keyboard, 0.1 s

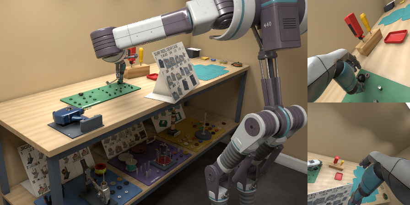R 165 17 1769, 0 100 0, -44 0 90, 119, tips 21 -14 152, 30 130 154, 6 130 155. L -195 537 1757, -3 99 11, 21 11 -97, 52, tips 22 -22 153, 33 -94 155, 9 -94 155. Base. Camera 584, 1 37 93, 100 -3 0

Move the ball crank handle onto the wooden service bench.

L> f3 x2 thumb -1 2 1
